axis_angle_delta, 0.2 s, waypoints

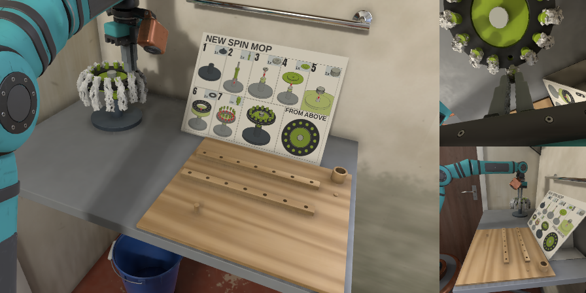R 835 158 195, -1 0 -100, 95 -32 0, 9. Camera 53 -305 545, 80 20 -56, 28 -96 7

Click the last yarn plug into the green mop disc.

position: 0.3 1.0 0.0; rotation: 0.99 -0.13 0.05 0.2; gripper: 0.0
